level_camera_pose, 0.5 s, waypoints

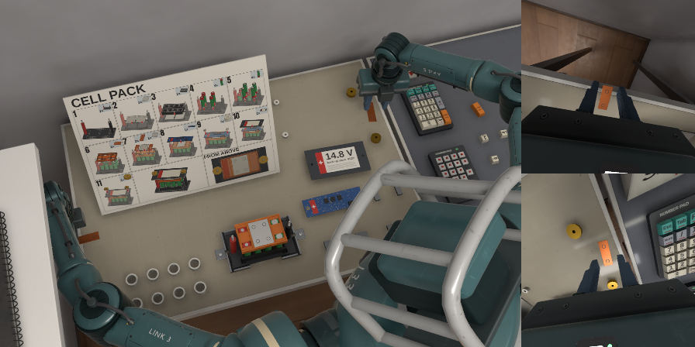R 300 1301 828, 0 100 -1, 100 0 10, 33. L -391 1327 486, 0 100 -1, -29 1 96, 33. Base. Camera 2144, 1 90 44, 100 -2 0
R575825457500600499600500510033 L402832372500600499471501596033 B500500500

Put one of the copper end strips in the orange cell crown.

L402834372500600499470501596011
